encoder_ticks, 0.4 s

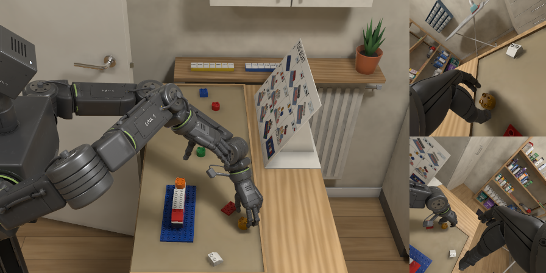R joints 131 19 -110 95 92 -71 75, 537 -10 331, 0 0 -100, 100 0 0, 81, tips 13 -10 103, 18 89 104, 3 90 105, -11 90 102, -24 88 86. L joints 83 19 -99 56 111 -44 -33, 652 49 49, 0 0 -100, -51 86 0, 50, tips 13 -8 104, 20 -70 105, 5 -70 105, -8 -34 55, -18 -33 50. Torso joints 725. Base. Camera 529 -952 1172, 0 77 -64, 100 1 1
3540,2261,798,3131,3098,1238,2906,81,13,-10,103,18,89,104,3,90,105,-11,90,102,-24,88,86,2990,2269,922,2682,3307,1552,1669,50,13,-8,104,20,-70,105,5,-70,105,-8,-34,55,-18,-33,50,725,0,0,2048

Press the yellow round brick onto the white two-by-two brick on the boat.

3540,2261,798,3131,3098,1238,2906,81,13,-10,103,18,89,104,3,90,105,-11,90,102,-24,88,86,2964,2257,927,2659,3303,1565,1652,38,13,-14,104,20,-64,105,5,-64,105,-8,-34,55,-18,-33,50,725,0,0,2048
